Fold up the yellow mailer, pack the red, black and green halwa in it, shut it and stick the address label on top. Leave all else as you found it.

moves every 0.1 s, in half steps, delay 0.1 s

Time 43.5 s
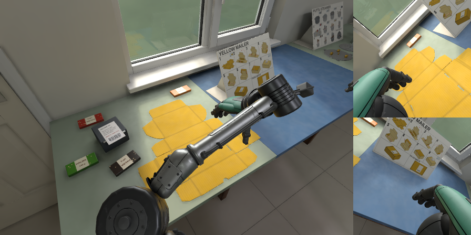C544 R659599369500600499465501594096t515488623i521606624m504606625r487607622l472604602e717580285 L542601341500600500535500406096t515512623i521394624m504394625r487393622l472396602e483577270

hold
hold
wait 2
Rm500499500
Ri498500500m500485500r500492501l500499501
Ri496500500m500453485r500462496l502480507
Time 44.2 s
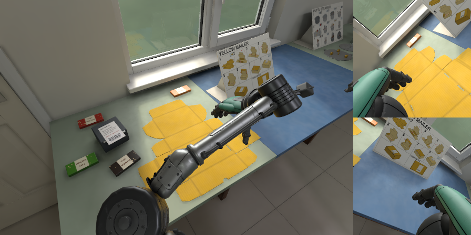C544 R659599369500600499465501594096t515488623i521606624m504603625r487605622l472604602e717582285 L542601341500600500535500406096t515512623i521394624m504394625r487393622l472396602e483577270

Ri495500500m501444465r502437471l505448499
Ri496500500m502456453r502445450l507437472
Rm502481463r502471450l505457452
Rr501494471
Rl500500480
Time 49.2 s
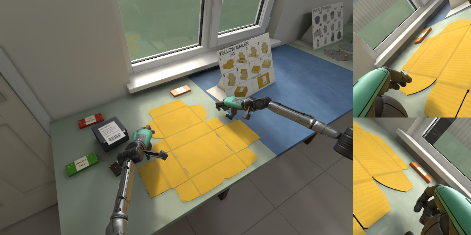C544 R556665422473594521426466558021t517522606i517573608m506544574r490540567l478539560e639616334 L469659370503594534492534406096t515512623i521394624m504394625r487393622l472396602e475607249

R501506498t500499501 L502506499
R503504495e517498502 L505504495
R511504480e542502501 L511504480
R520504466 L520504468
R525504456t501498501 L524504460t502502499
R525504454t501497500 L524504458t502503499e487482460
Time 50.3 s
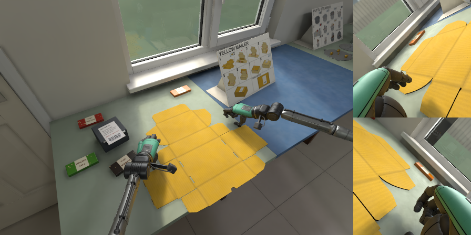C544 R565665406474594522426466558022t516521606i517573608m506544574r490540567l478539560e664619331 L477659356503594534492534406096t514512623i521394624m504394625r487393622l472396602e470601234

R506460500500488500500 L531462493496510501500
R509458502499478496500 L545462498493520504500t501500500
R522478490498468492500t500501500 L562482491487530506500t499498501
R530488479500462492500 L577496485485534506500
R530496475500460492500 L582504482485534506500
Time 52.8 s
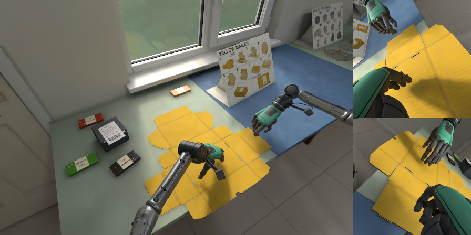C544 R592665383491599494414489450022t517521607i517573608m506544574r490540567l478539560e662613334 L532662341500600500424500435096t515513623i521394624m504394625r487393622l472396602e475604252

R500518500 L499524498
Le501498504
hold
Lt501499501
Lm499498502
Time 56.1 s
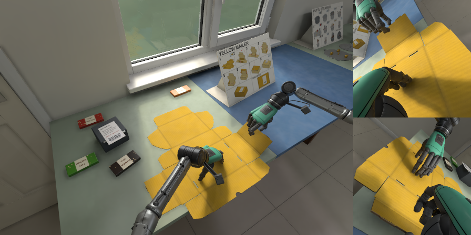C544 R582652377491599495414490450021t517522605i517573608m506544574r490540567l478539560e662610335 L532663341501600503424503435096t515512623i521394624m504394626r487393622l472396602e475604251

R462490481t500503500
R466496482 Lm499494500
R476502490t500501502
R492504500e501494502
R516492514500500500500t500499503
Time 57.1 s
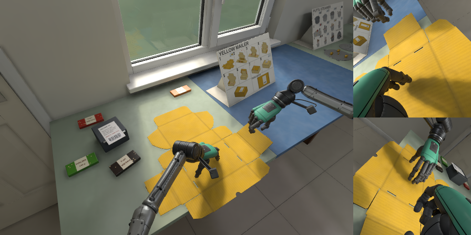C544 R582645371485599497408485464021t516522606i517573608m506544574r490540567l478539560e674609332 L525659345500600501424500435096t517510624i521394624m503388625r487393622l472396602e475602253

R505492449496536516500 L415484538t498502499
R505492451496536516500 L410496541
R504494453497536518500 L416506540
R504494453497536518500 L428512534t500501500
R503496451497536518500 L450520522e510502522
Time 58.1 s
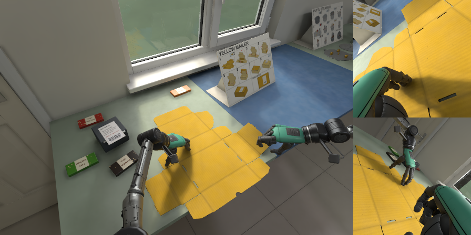C544 R580644347460591513413458524022t516521607i517573608m506544574r490540567l478539560e701606312 L499663357501600502424502435096t515512623i521394624m505393625r487393622l472396602e478605260

R472520460508528512500e493570473 Lm499501500
R470524460508532512500e483596461
R467524461510536514500e468612453 Lm498501501
R464524468510538514500
R462524469510538514500
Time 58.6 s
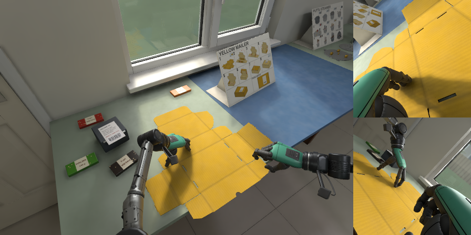C544 R572649337456584531428446544022t516521607i517573608m506544574r490540567l478539560e695629302 L499663357501600502424502435096t515513623i521394624m505394624r487393622l472396602e478605260

R464526460510536514500 Lt501498501
R470528450510536514500 Lm498500502
R472532450510538514500
R473538455509532510500e442558402
R475546468506520507500e458534437
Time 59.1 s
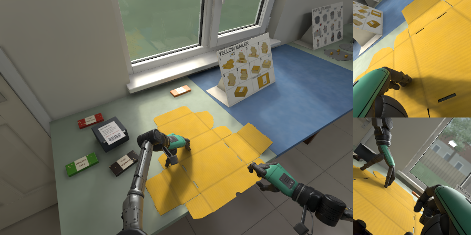C544 R565656326459575551453434559022t516521607i517573608m506544574r490540567l478539560e680652277 L499663357501600503424503435096t515513623i521394624m504393625r487393622l472396602e478605260

R476554480 Lt501498501m498500502
R478564487500502500500
R482554495
R489530499 Lm497500501
hold
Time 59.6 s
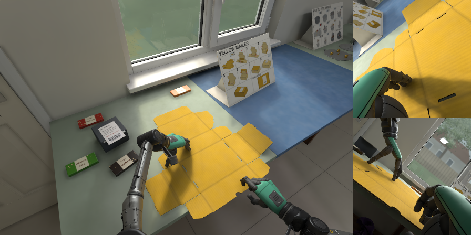C544 R560668322460574554456433560022t516521607i517573608m506544574r490540567l478539560e675655271 L499663357501600503424503435096t515512623i521394624m504394626r487393622l472396602e478605260

R501502502
hold
R496502509
R488500524
R481500536 Lt501498501
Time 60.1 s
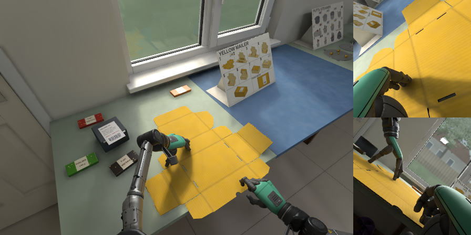C544 R559668324460574554456433560022t516521607i517573608m506544574r490540567l478539560e674656272 L499663357501600503424503436096t515513623i521394624m504394626r487393622l472396602e478605260

R480500539
R484494531 Lm497500500
R492480517 Lt501497501
R496462507e496498516
R496444507e491498521
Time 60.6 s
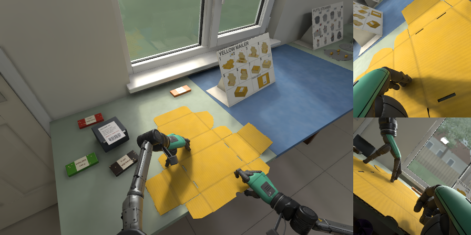C544 R556664329460574554456433560022t516521607i517573608m506544574r490540567l478539560e671657276 L499663357501600503424503436096t515513623i521394624m504393625r487393622l472396602e478605260

R493430512e482502526
R490418517e471504531
R486410525e461504538
R482408532t500500499e450502545 Lm498500502
R477412537e441500549
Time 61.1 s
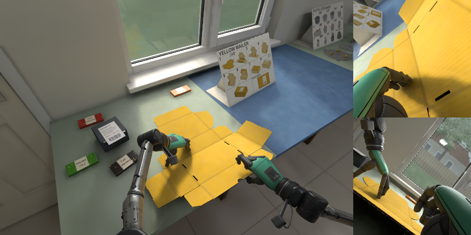C544 R554643334460574554455433559023t516521607i517573608m506544574r490540567l478539560e663657285 L499663357501600503424502436096t515512623i521394624m504393625r487393622l472396602e478605260

R473416545e436496553 Lm498501502
R471422552t500501499e432490556
R466428559500502500500e431484558
R467436561e441474564
R468448557e459464571
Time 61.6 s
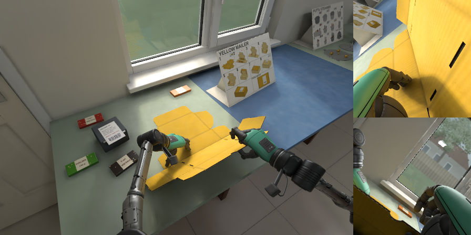C544 R546623347460574554456433560023t517521606i517573608m506544574r490540567l478539560e646654300 L499663357501600503424503435096t515512623i521394624m504393625r487393622l472396602e478605260

R475466546t500501500e476468556
R487484527
R503510495t500501500
R524540458e534528451
R538566436e560538430 L495500495
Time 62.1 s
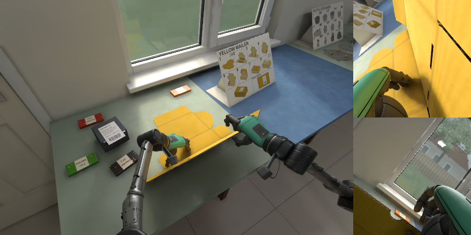C544 R545622348460574554456433559022t517521606i517573608m506544574r490540567l478539560e645652303 L499663357501600503424503435096t516512623i521394624m504393625r487393622l472396602e478605260

R540578433t500501500 L489460491
R534584443 L475424484496494501500t500499500m500503500
R529588448 L460410474503486497500t500502499m501501499
R525592454 L443428458508478492500m502500499
R519594462500498500500e558498455 L426448450511472489500m502499499e471476417
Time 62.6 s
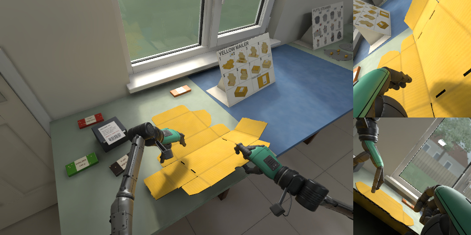C544 R554643334460574554456433560021t517522606i517573608m506544574r490540567l478539560e663657286 L491648352503600504430505429096t516511623i521394624m503395626r487393622l472396602e473600251

R513592473t500499500e548494464 L414468451512468491500t499501500
R512588482e535494470 L411482464514466498500
R507578488 L413498478514468506500
R504566493 L415512494514468513500
R507540488498500499500 L419520506513468517500
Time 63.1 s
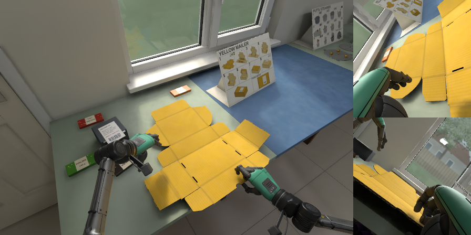C544 R556664330460574554456433559022t517521606i517573608m506544574r490540567l478539560e671656278 L469644344499598518453515413096t515512623i521394624m504394625r487393622l472396602e470596234

R520502466495498497500 L418524512514470521500
R524468460490498492500 L418524512515470523500
R515450479481494484500 L418524512516468520500
R500452506475492478500e473502551 L434520510513474517500
R492468523473490476500 L465514508
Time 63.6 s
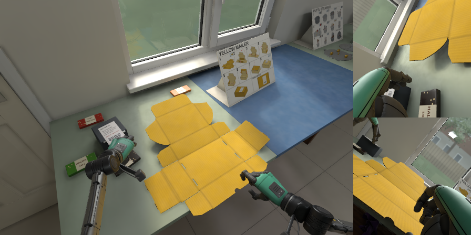C544 R560659324465583543447445565022t517521606i517573608m506544574r490540567l478539560e672655280 L447649347477594526475520405096t515512623i521394624m504394625r487393622l472396602e470597231

R487484528472490474500
R488492530472490474500 L501500502501500502500
R488492530472490474500
R488492530473490476500
R488494526476492482500
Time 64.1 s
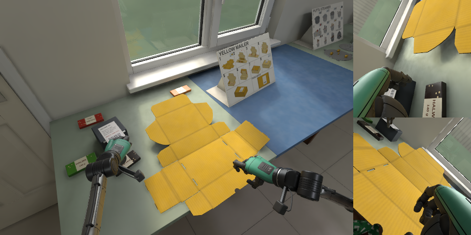C544 R557656331483597518432475569022t517521606i517573608m506544574r490540567l478539560e657655295 L446650348475593527475521405096t515512623i521394624m504394625r487393622l472396602e470597232

R495496514487496489500
hold
hold
hold
Lt504498501i500498499
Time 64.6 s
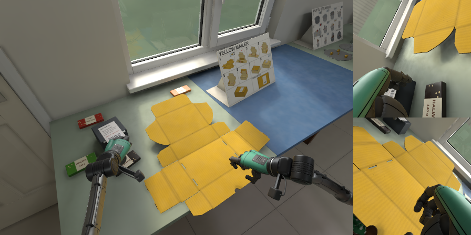C544 R557656332488598512430483569022t517521606i517573608m506544574r490540567l478539560e654654298 L446650348475593527475521405096t515512623i521394624m504394625r487393622l472396602e470597232

Lt531479502i501490496m500493499r500498499
Lt556449491i503474485m500481496r499488496l498497498
Lt556421471i505467477m500465487r497480491l494491493
R500500500 Lt522410454i505471477m500466484r495468480l490485487
Lt487428458m500477486r496475482l490482483
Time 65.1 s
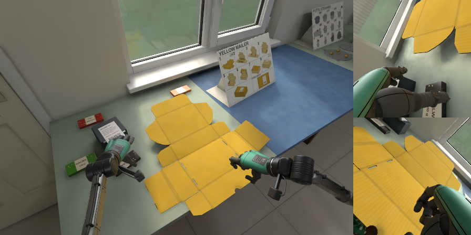C544 R557656332488598512430483569022t517521606i517573608m506544574r490540567l478539560e654654298 L446650348475593527476521405060t580438599i525365606m504361614r485373613l467390598e470597232

Lm500487489l493488488
L499500498t485484490m500492492r499493493
Lt493495497i500499498l499498496
Rt503502501i500502501
Rt523514504i499517507m499501514r500500502
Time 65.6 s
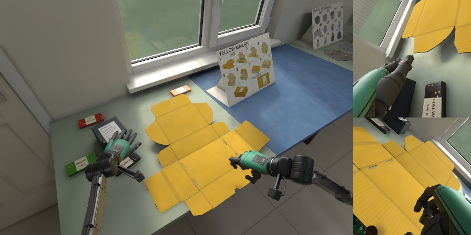C544 R557656332488598512430483569022t517521606i517573608m506544574r490540567l478539560e654654298 L446650348475593527475521405029t556396574i527358599m504347602r482355598l461378587e470597231

Rt543533498i501541507m498525543r499506531l500499511
Rt547551484i504560493m497576547r494546553l493519539 Li500500499l499498498
Rt528561470i508550486m499606513r493591537l484558540
Rt502555466i508527486m500587485r494595505l478581514
Rt488535478i507510491r496560482l485566489 Li500499499l500499498
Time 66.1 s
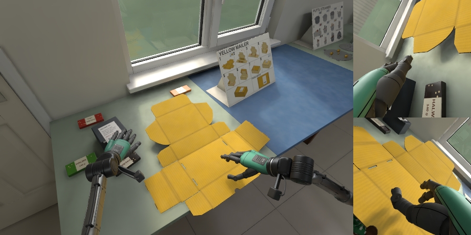C544 R557656332488598512430483569038t571587584i523638603m504642613r483620616l464589605e654654298 L446650348475593527475521405027t556396574i526361602m504347602r482355598l460377585e470597231

Rt491514490i504502497m501506495r500520486l495525489 Li500496495
Rt494498506i503495505m500480513r500501499l500505496 Ll500501500
Rt493489514i502483515m500424519r502456518l502484510
Rt484483518i502477518m501395482r506408500l511442509
Rt477482515i501476515m501415447r507405456l519421479 Li501497496
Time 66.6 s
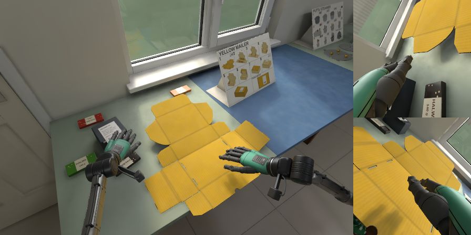C544 R557656332488598512430483569000t553592588i528626613m504580623r486595621l462598602e654654298 L446650348475593527475521405028t556396574i526360601m504347602r482355598l460378585e470597231

Rt480488508i501484508m501460446r505442439l515439456
Rt487492503l510476455
Rt495497499i500497501m500500493l503499478
Rt499498499m500500494r500501496l501501493
hold
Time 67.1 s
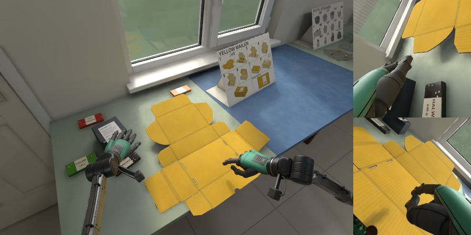C544 R557656332488598512430482569000t533579594i529610621m505540567r491537560l478537556e654654298 L446650348475593527475521405028t556396574i527360601m504347602r482355598l460378585e470597231

Rt500499500 Le502512499
Le503522497
L500500500i500497496e504528499
Le504528501
Le506530500
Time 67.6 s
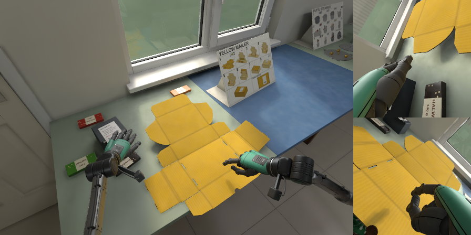C544 R557656332488598512430483569000t533578594i529610621m505540564r490538559l478538555e654654298 L446650348475593527476521405028t556396574i526360601m504347602r482355598l460378585e471602231

Le508532500
Le509536502
Le511538503
L501500502e514540505
Le515542508
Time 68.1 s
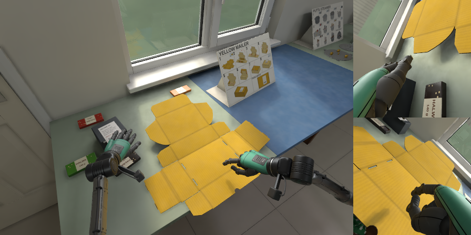C544 R557656332487598512430482569000t533578594i529610621m505540564r490538559l478538555e654654298 L446650348475593527476521405028t556396574i526360601m504347602r482355598l460378585e473612232

Le517546510
Le522548513
Le522542513
hold
hold
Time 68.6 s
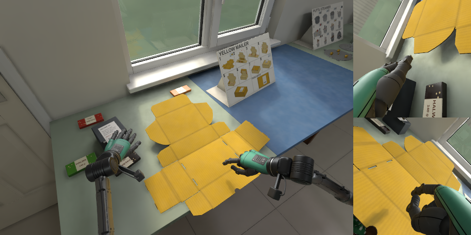C544 R557656332487598512430482569000t533578594i529610621m505540564r490538559l478538555e654654298 L446650348475593527476521405028t556396574i526360601m504347602r482355598l460378585e478622235

L499498498
hold
hold
R500526506500498500500 L522528498501498498500
R499552513500496500500 L540560495503496497500
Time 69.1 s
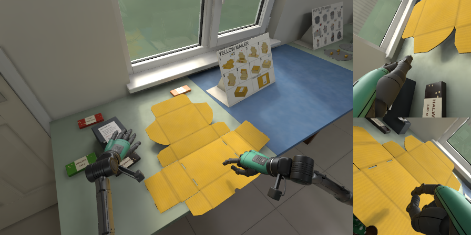C544 R556658333487598512429482569000t533578594i529610621m505540564r490538559l478538555e654654298 L447652348475593527477521405028t556396574i526360601m504346602r482355597l460378585e478622234

R501560512500496500500 L537576500501498496500
R500548506 L523570508
R499542502 L515562519499500496500
R500536500 L514554529499500496500
R502532499 L517534547496502493500
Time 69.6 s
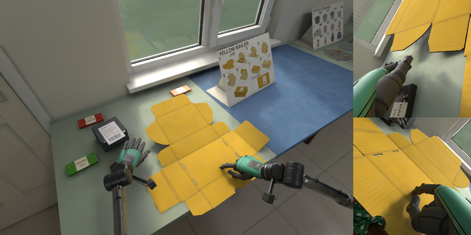C544 R556668334485598513429480567000t533578594i528613619m505540564r490538559l478538555e659655294 L454669351479594527478522405028t556396574i526360601m504346602r482355597l460378585e482629236

Ri501498501 L523520560496502493500
Ri501494503 L529510567496502493500
Ri500492504 L533506561498502494500
L527498546499500498500
Ri500489505 L521490530501500502500
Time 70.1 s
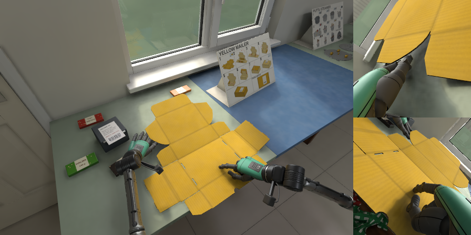C544 R556669335483598515429478567000t533578594i529618618m505540564r490538559l478538555e660655293 L462672365484596524478521405028t556396574i526360601m504346602r482355597l460378585e487631251

L519470518499510498500i501497496
Ri500487506 L522452513498520492500i501497495
Ri500486506 L522452511497524488500i501496495
Ri500485507 L521464509497522488500t499500500i500496494
Ri501485506 L521470507497522490500t499499500i500496494
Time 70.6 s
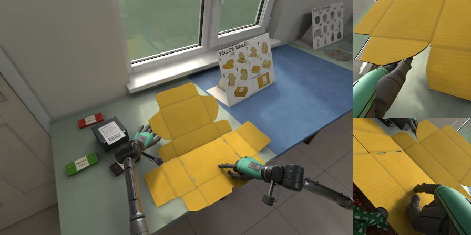C544 R556669335484598515429478567000t533578594i528620617m505540564r490538559l478538555e660655294 L467663368493597524465521409029t555396575i527358599m504346602r482355597l460378585e487627257

Ri501483507 L522470504497522490500i500500499
Ri501480508 L523472502495520491500t499499499
Ri502480507 L524472497496520493500t501500499
Ri502479508 L526472495496520493500t502500499i500500499
Ri502478508 L527474493496520493500t504500498i500496495
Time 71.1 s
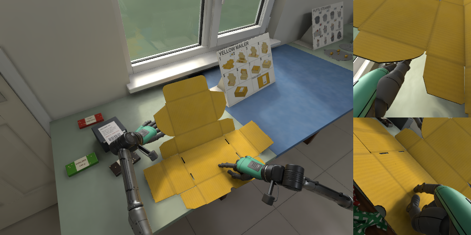C544 R556669335483597515430478567000t533578594i528618618m505540564r490538559l478538555e660655293 L474656368504597522449521416027t553396575i526361602m504346602r482355597l460378585e487623262

Ri502478507 L528476490495520495500t504500498
Ri502477507 L529482486493520496500
Ri501476507 L528484482493522496500
Ri499475506 L530486479493522496500t504501499
Ri499476506 L537488469494528500500
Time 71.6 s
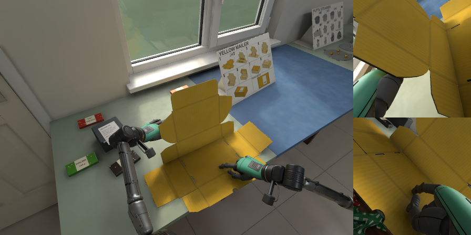C544 R556669335483597515430477567000t533578594i530613619m505540564r490538559l478538555e660655293 L482651364512598515435519426027t554395574i526360601m504346602r482355597l460378585e487621264

Ri499476506 L547494458496534501500t504502499
Ri498476506 L550512449496528501500t505502500
L550530447498520501500
L543546451t503501500
Ri498475506 L533556460500504500500t503501501
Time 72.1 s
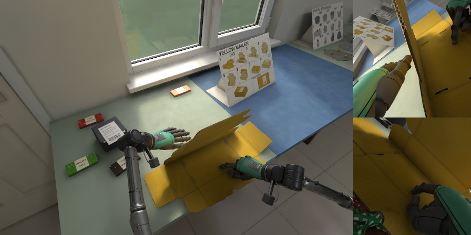C544 R556669335483597515430477567000t533578594i530612620m505540564r490538559l478538555e660655294 L494655351514598511421517441028t557396573i526359601m504346602r482355597l460378585e486627255

L521554471
Ri497475507 L512544482
L504526493t501501502
Ri497474507
Ri497473507 Lt501502503
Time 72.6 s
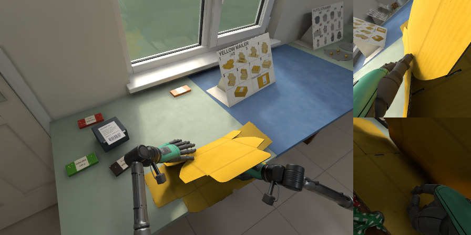C544 R556669335483597515429477567000t533578594i529612621m505540564r490538559l478538555e660655294 L497663346515598511422518441027t557395572i526359601m504346602r482355597l460378585e487631249

Ri497472506 Lt501503503
Lt500502504
L499500502
L491478511499496504500t500502504
Ri498472506 L479454520499492504500
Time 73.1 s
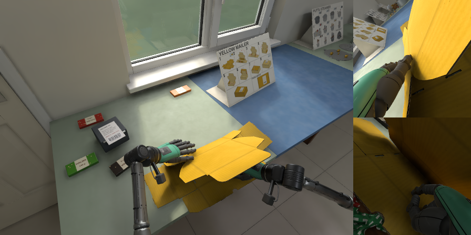C544 R555668335483597515429477567000t533578594i529611621m505540564r490538559l478538555e660655294 L496662347514598510422518440028t556396575i526359601m504346602r482355597l460378585e487631250

L468440536501484502500t501502502
L463442546500478500500
Ri497472505 L457458553500472500500
R508520498493496489500 L455476556502468501500t501500500
R512486513493484489500i497471505 L458498551502466501500
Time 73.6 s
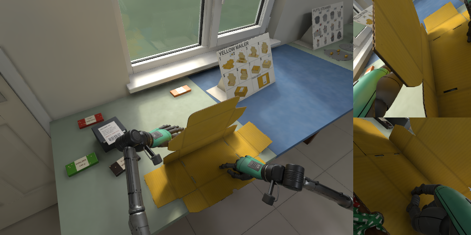C544 R555668335482597515429477566000t533578594i529609621m505540564r490538559l478538555e660655294 L486650358512598513436517425030t556398577i526359601m504346602r482355597l460378585e486624258

R519454532492472488500 L460510536501468502500t500499499
R525444547495466489500i497479503 L442508499500474500500t499498498
R526450551495462491500i500507500 L417496461501480502500t501499498e474490457
R528466548498462492500i502521497 L404490437502482501500t499499499e466486443
R530478550498462494500i502518496 L407488434502482499500e473488445
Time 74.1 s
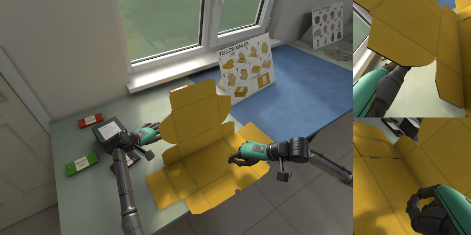C544 R562658346487599508411484543000t533578595i527594626m505540564r490538559l478538555e664646308 L469650356508598515454517413029t557397575i526359600m504346602r482355597l460378585e482622253

R531486552498462494500i502515496 L427488429502482499500
R531488554496462493500i501508497 L452486422502482499500
R531488552498462492500 L484486411504478499500t501500500
R530488548498464494500 L508486402506476498500e480482358
R528488542499468496500 L526486406506478498500e489468362
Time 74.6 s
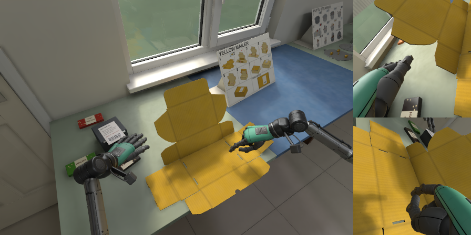C544 R569654359490600503401490510000t533578594i529610621m505540564r490538559l478538555e666637318 L458647334505598521472521406029t557397575i526359600m504346602r482355597l460378585e477621226

R525490537499472496500 L534486418503482497500t497499500e509486390
R523490537499472496500 L531488431503486497500e528520420
R526494543498468494500 L515496456501492498500
R525492545498468494500 L502500483499496498500t501500500
R514492529499480496500
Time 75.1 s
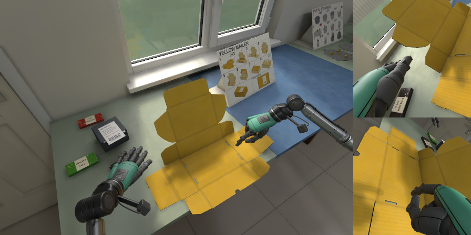C544 R576652369494600499402494483000t533578594i529610621m505540564r490538559l478538555e662630325 L463644320504597525483525405028t554396575i526359600m504346602r482355597l460378585e480622208

R505498509499492498500 L500502500t501500500
Lt501500500
R501500498
hold
Lt499500500
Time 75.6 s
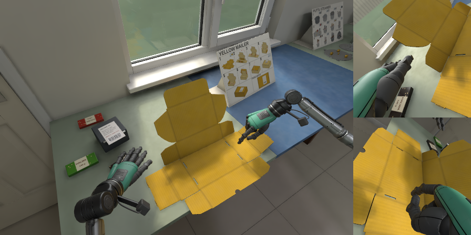C544 R577651370495600499402495479000t533578594i529610621m505540564r490538559l478538555e661629326 L463644320504597524483524404028t556396574i526359600m504346602r482355597l460378585e480622208

hold
R502502499
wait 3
Lt505502501i500499499m500502502
Lt520521513i496508508m499523517r501511510l500502503
Lt521550531i492521517m500576520r503556523l503523516
